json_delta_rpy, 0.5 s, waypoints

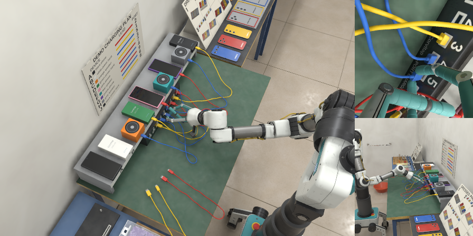R 667 -222 34, 82 -8 -56, 56 -2 83, 39, tips 0 53 154, 13 2 200, -11 3 200. Base. Camera 223 572 1385, 25 -49 -83, -90 -44 -1

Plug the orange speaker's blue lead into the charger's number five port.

{"arm": {"position": {"x": 1.5, "y": 0.7, "z": 1.1}, "rotation": {"roll": 0.1, "pitch": 0.0, "yaw": 0.0}, "grip": 0.14, "thumb": {"thumb_x": 0.0, "thumb_y": 0.2, "thumb_z": -0.1}, "index": {"index_x": -13.1, "index_y": 1.2, "index_z": -2.9}, "middle": {"middle_x": 14.4, "middle_y": 0.4, "middle_z": -3.8}}, "base": {"forward": 0.1, "left": -0.1, "turn_left": 0.0}}
